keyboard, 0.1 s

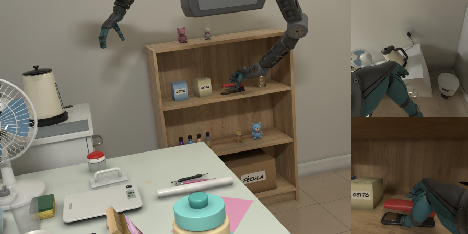R 275 535 2468, -61 75 26, -7 -38 92, 53, tips 15 13 125, 21 81 126, 4 81 125, -13 82 121. L -325 178 2089, 2 99 17, 79 -12 60, 96, tips 15 12 123, 21 -106 124, 4 -106 125, -13 -107 122. Base. Camera 583, -3 27 96, 99 11 0

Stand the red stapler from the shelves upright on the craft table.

R> f1 x1
